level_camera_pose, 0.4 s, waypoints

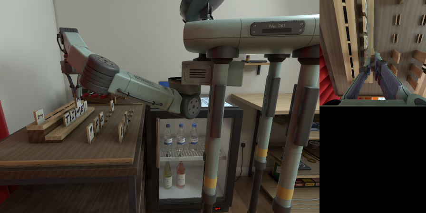R -381 158 813, 0 100 1, 100 0 5, 7. Base. Camera 1200, 0 26 97, 100 0 0
R405539453500600501600500505007 B500500500

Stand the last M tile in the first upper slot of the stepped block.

R388540433500600500600500505000
